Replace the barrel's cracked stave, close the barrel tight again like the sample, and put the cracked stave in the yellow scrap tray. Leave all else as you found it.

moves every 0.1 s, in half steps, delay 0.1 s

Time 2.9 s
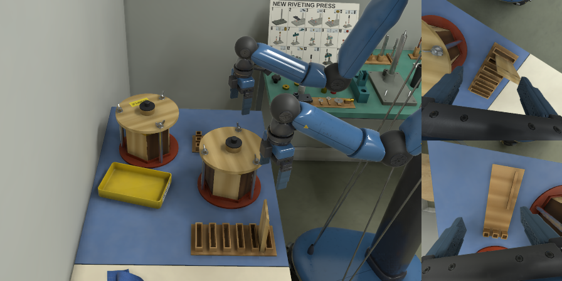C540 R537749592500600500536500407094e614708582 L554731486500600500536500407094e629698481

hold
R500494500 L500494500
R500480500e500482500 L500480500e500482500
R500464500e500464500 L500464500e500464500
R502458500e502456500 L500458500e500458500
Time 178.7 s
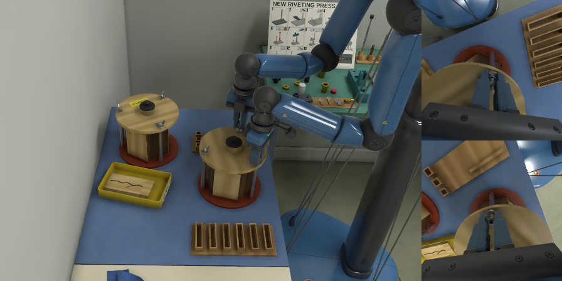C540 R534743554500600500595501470013e603696593 L545746515499600500451500413013e623702501

hold
hold
R503500498500546500500
R503500498500592500500
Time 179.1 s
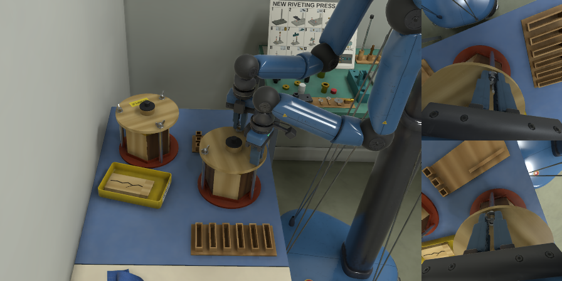C540 R534744554500600500594500465013e603696593 L545746515499600500451500413013e623702501

R503500498500606500500
R503500498500600500524
R502500499500562500500
R502500499500522500500
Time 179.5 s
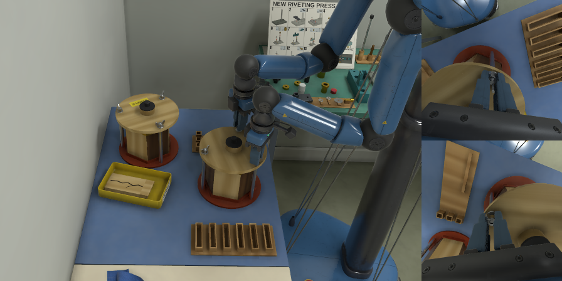C540 R534744554500600500546500411013e603696593 L545746515499600500451500413013e623702501

hold
hold
hold
R502494499
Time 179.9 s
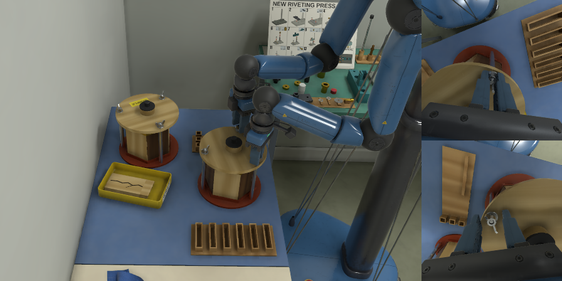C540 R535744554500600500542500409037e603696593 L545746515499600500451500413013e623702501

R501476502
R496462508
R479472537
R472492561
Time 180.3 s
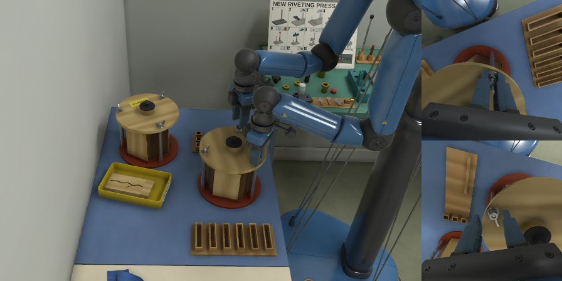C540 R533739556500600500542500409037e603696593 L545746515499600500451500413013e623702501

R504510551
R540520526
R546514499
R529504479
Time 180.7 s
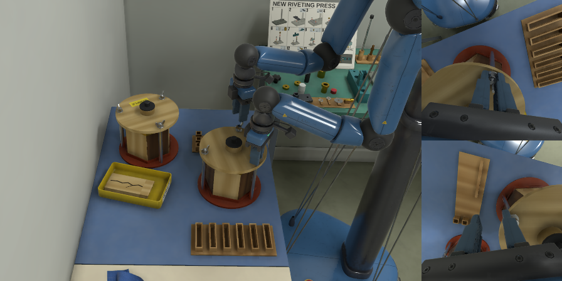C540 R536741565500600500542500409037e606698597 L545746515499600500451500413013e624702501

R515500462
R503502456
R487500465
R472498478
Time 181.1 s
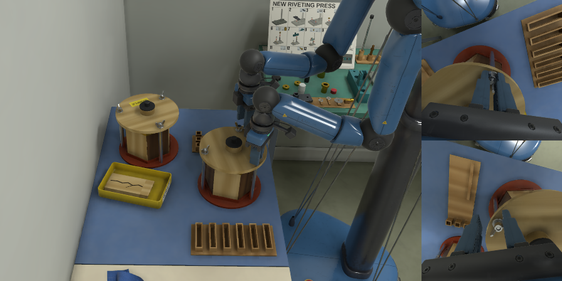C540 R538741557500600501542501409037e607698595 L545746515499600500451500413013e623702501

R455498481
R444498483
R454498501
R472500520
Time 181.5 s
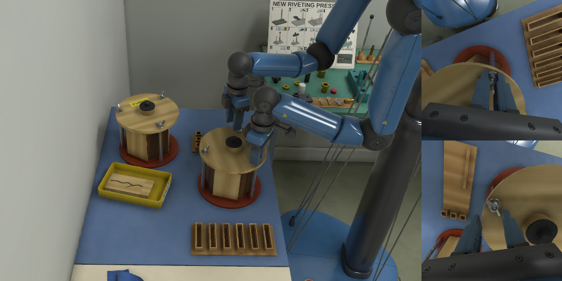C540 R528741554500600500543500410037e599694591 L545746515499600500451500413013e623702501

R488500535
R500498542
R514498534
R531500522
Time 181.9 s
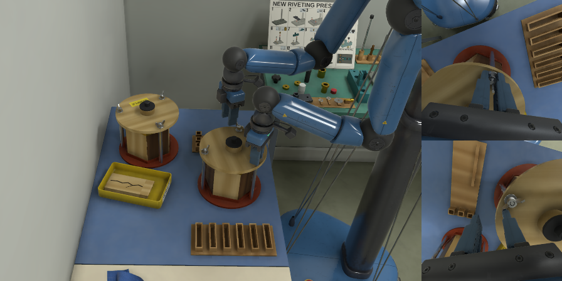C540 R526741561500600500542500409037e597694593 L545746515499600501451500413013e623702501

R550502519
R559500515
R548500498
R529500479
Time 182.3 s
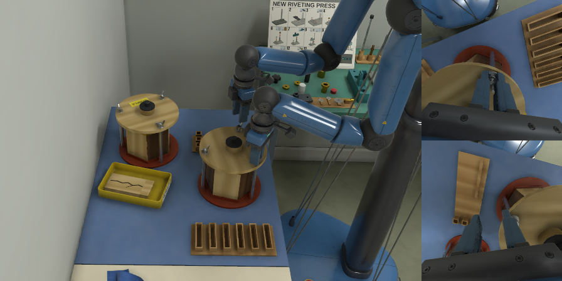C540 R536741564500600500542500409037e606698597 L545746515499600501451500413013e623702501

R513500464
R503500456
R487500465
R476498480
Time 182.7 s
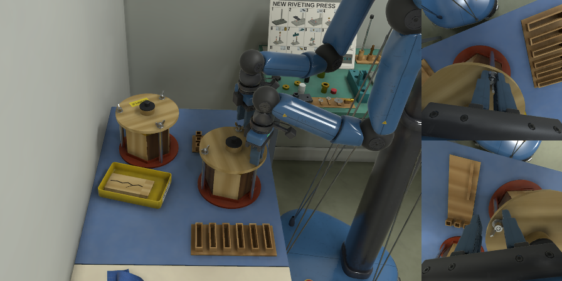C540 R538742557500600501542501409037e607698595 L545746515499600500451500413013e623702501

R481498491
hold
hold
R502498499
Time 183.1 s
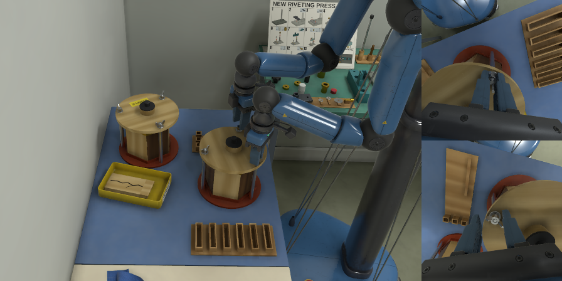C540 R535742555500600501542500409037e604696593 L545746515499600500451500413013e623702501

R498498497
R474500491
R451500486
R456498500
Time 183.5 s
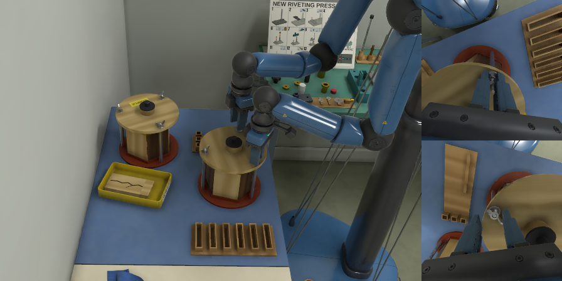C540 R531742554500600500542500409037e602696592 L545746515499600500451500413013e623702501

R472498520
R488500535
R498498543
R514498534
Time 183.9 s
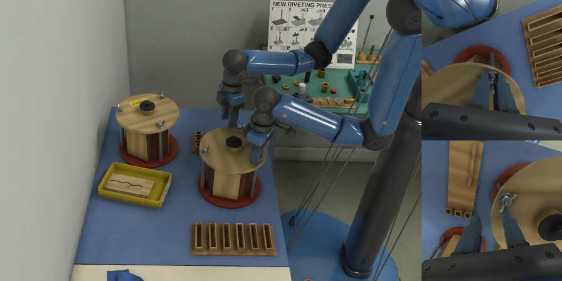C540 R526742559500600500542500409038e597694592 L545746515499600500451500413013e623702501

R531500522
R549502517
R559502515
R548500498
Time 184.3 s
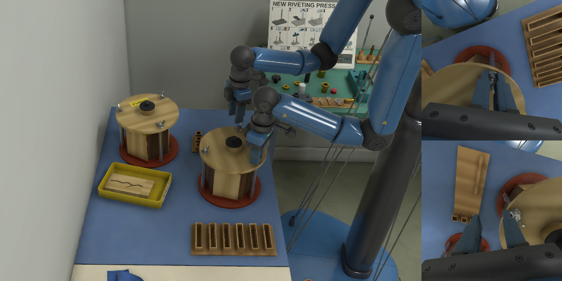C540 R533742564500600500542500409037e603697596 L545746515499600501451500413013e623702501

R529498479
R513500464
R503500456
R487500465
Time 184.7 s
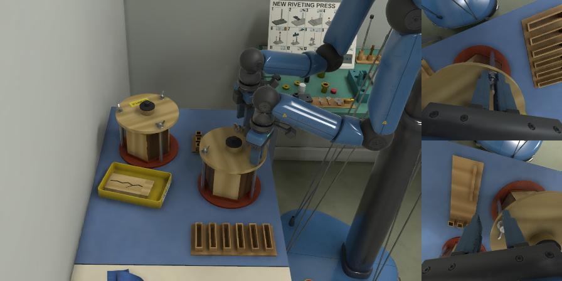C540 R538742559500600500542500409037e608698597 L545746515499600500451500413013e623702501

R472498478
R456498482
R444498483
R453498499
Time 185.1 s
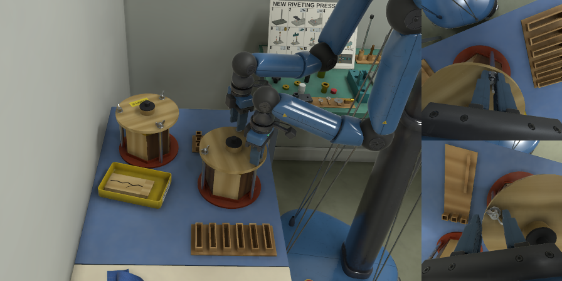C540 R531742554500600500542500409037e602696592 L545746515499600500451500413013e623702501

R472498520
R488498535
R500498542
R514500534
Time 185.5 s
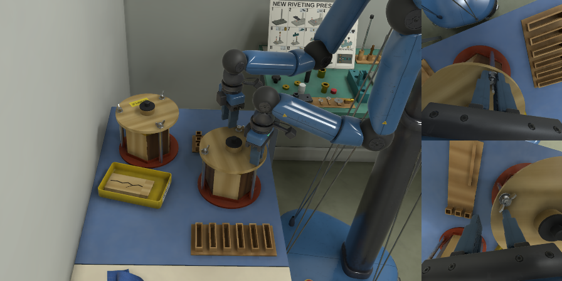C540 R526742559500600500542500409038e597694592 L545746515499600500451500413013e623702501

R531502522
R549500517
R560500516
R549500500500500500500
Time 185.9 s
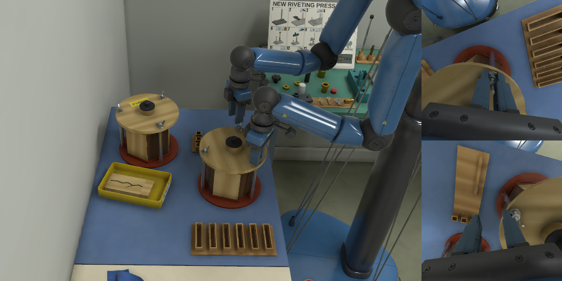C540 R533742564500600500542500409037e603697596 L545746515499600501451500413013e623702501

R529500479
R513500464
R503500456
R487500465
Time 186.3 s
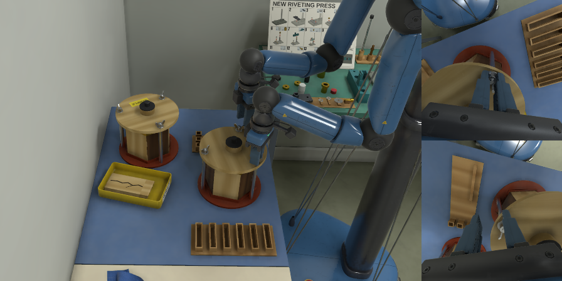C540 R539742559500600500542500409037e608698597 L545746515499600500451500413013e623702501

R471498476
R455498481
R442498484
R454498501
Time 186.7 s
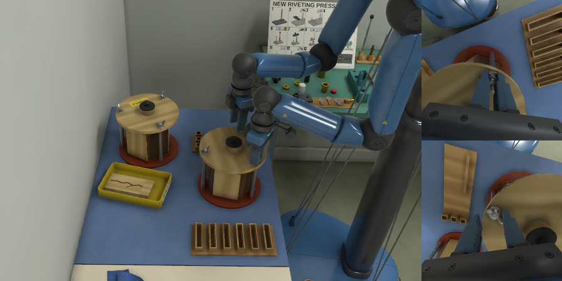C540 R531742554500600500542500409037e602696592 L545746515499600500451500413013e623702501

R474498518
R490500534
R498500543
R514498537
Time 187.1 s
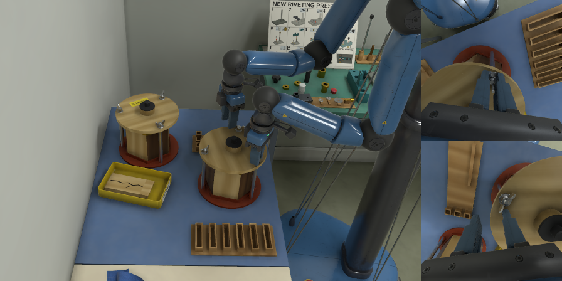C540 R526742559500600500542500409038e597694592 L545746515499600500451500413013e623702501

R531500522
R549500517
R559500515
R548500498
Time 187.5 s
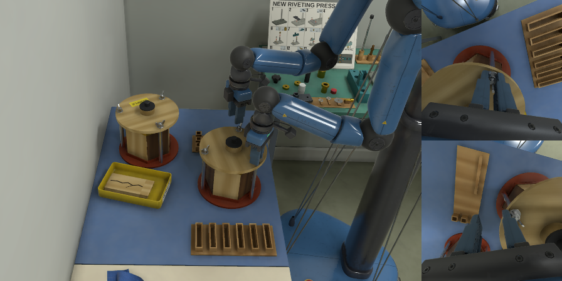C540 R533742564500600500542500409037e603697596 L545746515499600500451500413013e623702501

R529500479
R515500465
R504500458
R487500465
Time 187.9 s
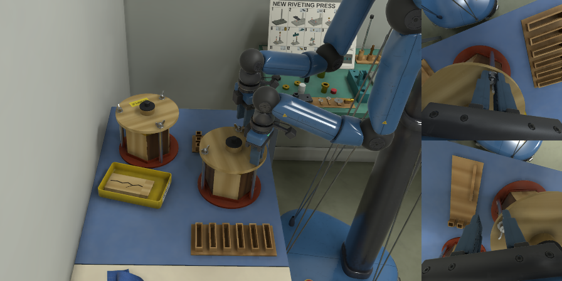C540 R539742559500600500542500409037e608698597 L545746515499600500451500413013e623702501

R474498477
R469498488
R473500492
R493508493
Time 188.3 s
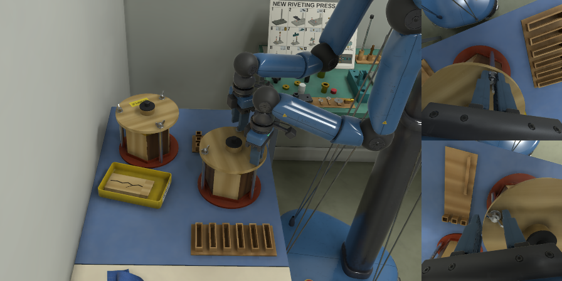C540 R533743555500600500542500409037e603696593 L545746515499600500451500413013e623702501

R514516492
R517512496
R508502497
hold
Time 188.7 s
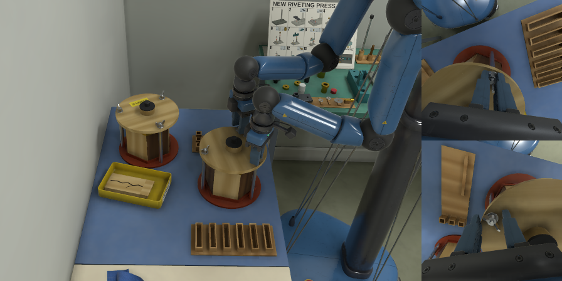C540 R534745554500600500542500409037e603696593 L545746515499600500451500413013e623702501

R502500499500500500463
hold
hold
hold
hold
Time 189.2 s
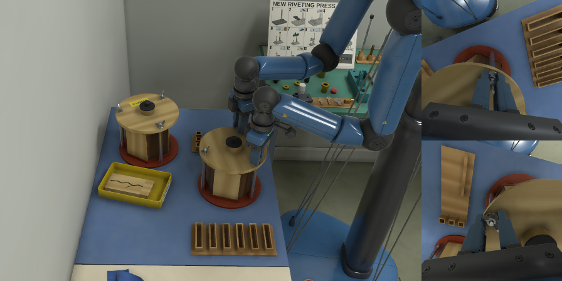C540 R535745554500600500542500409018e604696593 L545746515499600500451500413013e623702501

hold
hold
hold
R499498498500540500500
R499498498500582500500
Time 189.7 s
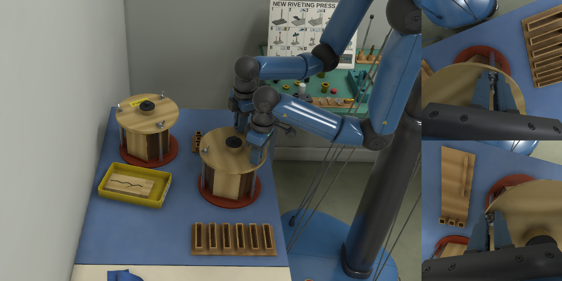C540 R535745554500600500538500408013e604696593 L545746515499600500451500413013e623702501

R499498498500594500500
R499498498500596500500
R499498498500596500500
R498498501500596500500
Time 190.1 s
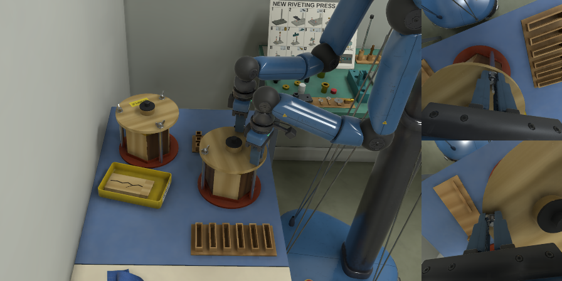C540 R535745554500600500469500405013e604696593 L545746515499600500451500413013e623702501

R498498501500596500500
R498498501500596500500
R500498503500596500500
R500498503500596500500
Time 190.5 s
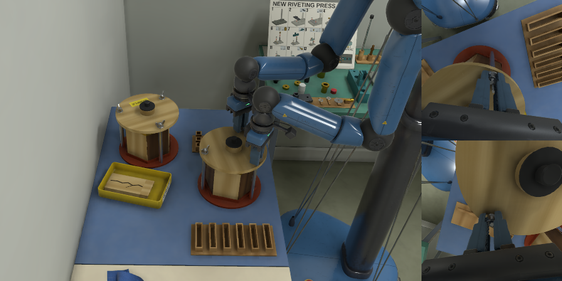C540 R535745553500600500414500449013e603696593 L545746515499600500451500413013e623702501

R502498503500596500500
R502498503500592500500
R502498503500560500500
hold
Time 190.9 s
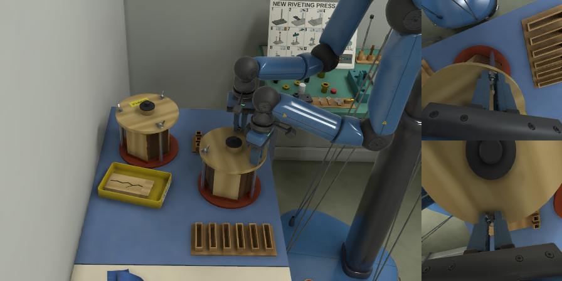C540 R534745553500600500401500511014e603696593 L545746515499600501451500413013e623702501

hold
hold
R503498500500500500500
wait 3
R502498499
hold
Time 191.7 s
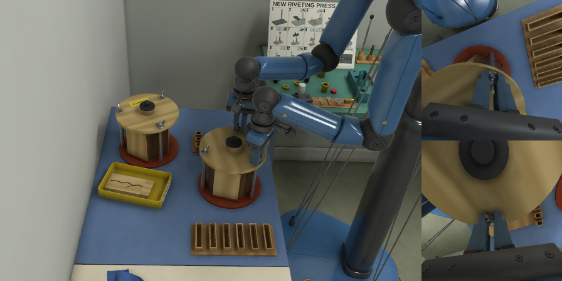C540 R534745553499600500401499514013e604696593 L545746515499600500451500413013e623702501

hold
hold
R502498499500500500533 L503500498499500498533
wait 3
L500498500
hold
